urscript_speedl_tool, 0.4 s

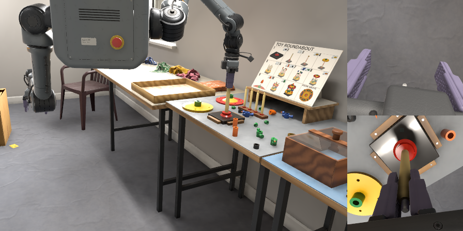R 280 327 1441, 0 100 0, 4 0 -100, 17. L -734 546 1608, -12 97 20, 99 11 7, 94. Base. Camera 1300, 1 32 95, 100 -4 0

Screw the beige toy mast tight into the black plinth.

speedl(in_tool([0.000, 0.001, 0.003, 0.00, 0.00, 1.94]), a=5) # right
rq_move(255) # right
speedl(in_tool([0.000, 0.000, 0.000, 0.00, 0.00, 0.00]), a=5) # left
rq_move(0) # left
set_base([0.000, 0.000, 0.000])
